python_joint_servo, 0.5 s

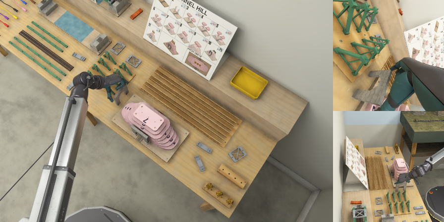R joints -36 84 273 -44 -67 31, 774 370 80, 5 -50 -87, 99 11 -1, 74, tips 15 -19 118, 16 103 119, 6 37 87, -9 31 78, -18 32 70. Torso joints 693. Base. Camera 463 -206 1386, 27 23 -93, 66 -75 0
arm.servo_j([-0.631, 1.474, 0.273, -0.768, -1.175, 0.541])
arm.gripper.move(0.074)
arm.move_thumb(0.015, -0.019, 0.118)
arm.move_index(0.016, 0.103, 0.119)
arm.move_middle(0.006, 0.037, 0.087)
arm.move_ring(-0.009, 0.031, 0.078)
arm.move_little(-0.018, 0.032, 0.070)
torso.move(0.693)
base.move(0.000, 0.000, 0.000)

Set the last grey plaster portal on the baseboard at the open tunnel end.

arm.servo_j([-0.632, 1.473, 0.272, -0.768, -1.176, 0.543])
arm.gripper.move(0.058)
arm.move_thumb(0.015, -0.004, 0.122)
arm.move_index(0.015, 0.101, 0.119)
arm.move_ring(-0.009, 0.032, 0.078)
